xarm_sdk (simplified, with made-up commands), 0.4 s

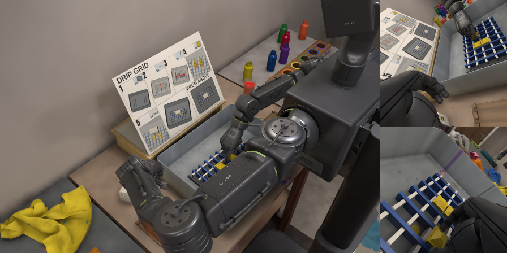R 340 10 40, 0 0 -100, -10 99 0, 18, tips 12 18 104, 13 59 105, 6 38 53, -9 36 47, -18 35 42. L 375 352 162, 0 -1 -100, -50 87 -1, 44, tips 12 -11 105, 20 -67 105, 5 -67 106, -8 -34 56, -18 -33 50. Base. Camera -168 754 1060, 50 -51 -70, -71 -70 0
right.set_servo_cartesian([340.2, 10.2, 40.3, 179.7, -0.2, -174.1])
right.set_gripper_position(186)
right.move_thumb(12.4, 18.2, 104.2)
right.move_index(12.7, 59.4, 105.3)
right.move_middle(5.6, 37.6, 52.9)
right.move_ring(-8.8, 35.9, 46.8)
right.move_little(-18.3, 34.9, 42.4)
left.set_servo_cartesian([374.6, 352.2, 162.3, -179.6, -0.1, -150.0])
left.set_gripper_position(462)
left.move_thumb(12.2, -10.9, 104.8)
left.move_index(20.0, -67.2, 105.4)
left.move_middle(5.2, -67.3, 105.8)
left.move_ring(-8.1, -34.1, 55.5)
left.move_little(-18.1, -32.9, 50.3)
base.move(0.0, 0.0, 0.0)

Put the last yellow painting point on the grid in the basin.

right.set_servo_cartesian([342.0, 8.3, 67.5, 179.8, -0.3, -174.8])
right.set_gripper_position(248)
right.move_thumb(12.3, 13.2, 104.2)
right.move_index(12.7, 65.8, 105.3)
right.move_middle(5.6, 37.1, 57.4)
right.move_ring(-8.8, 34.9, 49.8)
right.move_little(-17.8, 33.9, 44.9)
left.set_gripper_position(461)
left.move_thumb(12.2, -10.8, 104.8)
left.move_index(20.0, -67.4, 105.4)
left.move_middle(5.2, -67.4, 105.7)
left.move_ring(-8.1, -34.1, 55.0)
left.move_little(-17.9, -32.9, 50.4)
